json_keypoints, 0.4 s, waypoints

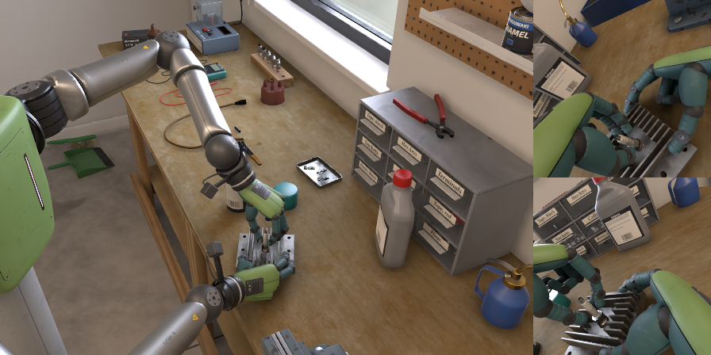R 538 171 35, -11 91 -40, 99 12 1, 79, tips 15 2 124, 24 95 126, 6 96 125, -10 43 56, -22 42 51. L 534 213 62, -1 0 -100, -97 23 1, 16, tips 15 -31 124, 24 -62 125, 6 -62 125, -10 -40 66, -22 -39 60. Camera 682 -644 887, -13 79 -60, 99 16 -1
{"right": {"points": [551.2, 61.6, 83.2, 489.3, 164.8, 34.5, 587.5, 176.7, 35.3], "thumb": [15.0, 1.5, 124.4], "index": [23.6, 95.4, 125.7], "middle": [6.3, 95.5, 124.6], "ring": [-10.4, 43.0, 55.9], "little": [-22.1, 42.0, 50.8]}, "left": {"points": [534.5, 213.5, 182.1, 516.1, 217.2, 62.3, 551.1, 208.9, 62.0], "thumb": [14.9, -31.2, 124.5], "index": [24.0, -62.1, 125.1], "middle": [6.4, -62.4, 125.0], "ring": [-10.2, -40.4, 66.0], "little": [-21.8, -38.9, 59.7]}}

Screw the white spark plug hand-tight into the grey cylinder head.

{"right": {"points": [551.2, 61.4, 81.7, 496.8, 165.5, 33.1, 580.1, 175.5, 33.5], "thumb": [14.6, 13.2, 124.7], "index": [22.9, 89.4, 127.4], "middle": [4.8, 90.4, 124.7], "ring": [-9.8, 41.8, 56.0], "little": [-21.7, 42.0, 50.7]}, "left": {"points": [535.8, 213.4, 182.5, 520.3, 202.3, 62.5, 550.8, 223.7, 62.4], "thumb": [14.9, -31.3, 124.5], "index": [23.9, -62.2, 125.1], "middle": [6.4, -62.3, 125.0], "ring": [-10.2, -40.5, 66.1], "little": [-21.5, -38.8, 59.7]}}
